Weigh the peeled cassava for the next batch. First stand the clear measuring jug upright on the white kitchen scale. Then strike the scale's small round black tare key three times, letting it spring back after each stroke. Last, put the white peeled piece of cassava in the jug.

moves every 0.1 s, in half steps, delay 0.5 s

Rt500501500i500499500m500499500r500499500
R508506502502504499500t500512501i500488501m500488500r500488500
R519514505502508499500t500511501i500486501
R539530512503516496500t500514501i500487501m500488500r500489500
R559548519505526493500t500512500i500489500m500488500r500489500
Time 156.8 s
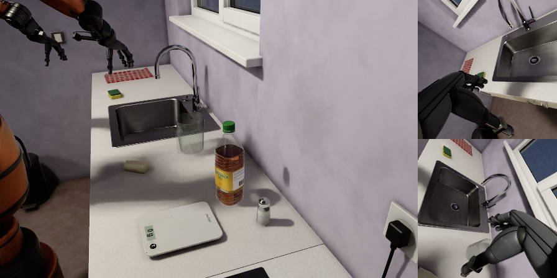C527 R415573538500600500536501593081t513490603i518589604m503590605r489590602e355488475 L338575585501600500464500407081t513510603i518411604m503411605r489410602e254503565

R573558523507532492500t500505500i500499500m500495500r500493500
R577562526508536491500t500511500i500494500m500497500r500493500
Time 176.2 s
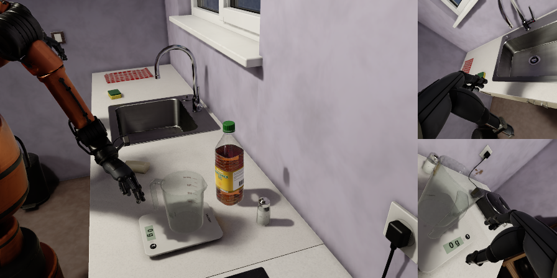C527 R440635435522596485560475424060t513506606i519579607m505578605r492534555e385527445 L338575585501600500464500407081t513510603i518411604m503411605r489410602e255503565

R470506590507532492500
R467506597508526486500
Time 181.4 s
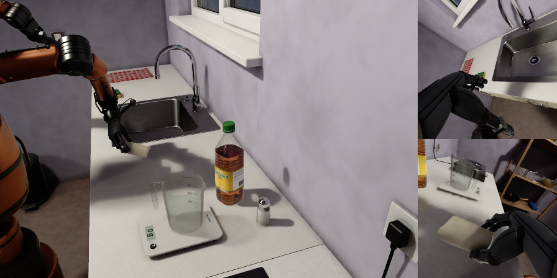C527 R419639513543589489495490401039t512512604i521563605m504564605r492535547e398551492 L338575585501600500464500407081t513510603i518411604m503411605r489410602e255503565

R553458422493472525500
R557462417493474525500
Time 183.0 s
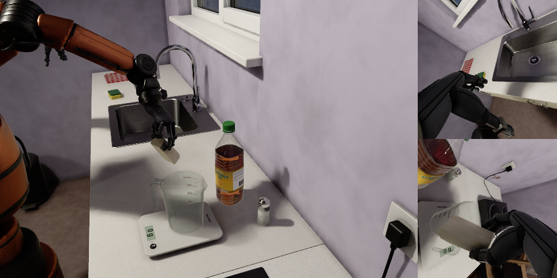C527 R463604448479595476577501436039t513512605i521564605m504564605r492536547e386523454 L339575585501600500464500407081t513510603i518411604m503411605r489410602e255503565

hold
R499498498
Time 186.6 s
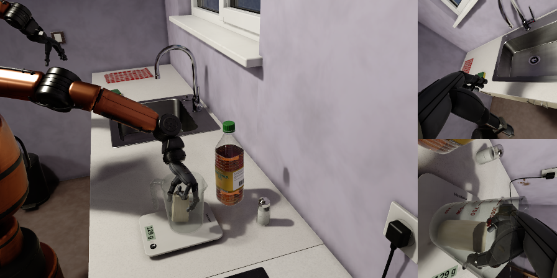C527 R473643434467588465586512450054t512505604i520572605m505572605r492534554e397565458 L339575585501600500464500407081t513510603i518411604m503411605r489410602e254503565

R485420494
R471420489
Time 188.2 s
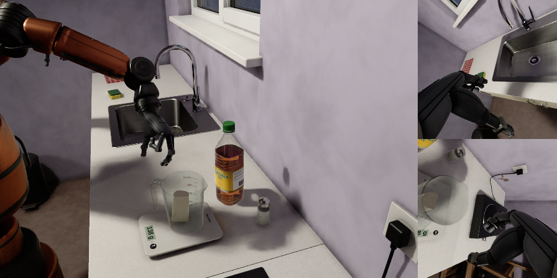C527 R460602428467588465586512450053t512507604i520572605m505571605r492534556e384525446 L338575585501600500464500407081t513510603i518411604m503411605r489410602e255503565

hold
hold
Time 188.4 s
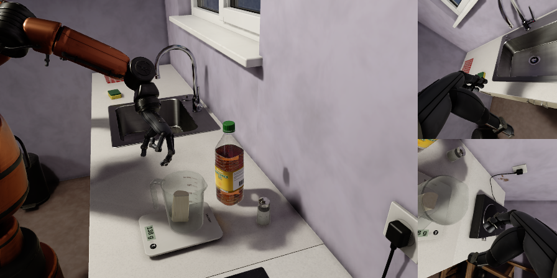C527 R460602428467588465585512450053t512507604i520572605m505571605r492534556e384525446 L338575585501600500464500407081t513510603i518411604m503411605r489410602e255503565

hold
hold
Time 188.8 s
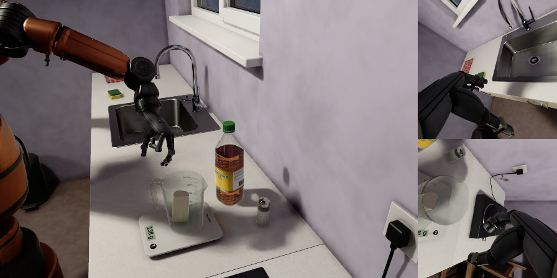C527 R460602428467588465585512450053t512507604i520572605m505571605r492534556e384525446 L338575585501600500464500407081t513510603i518411604m503411605r489410602e255503565

done
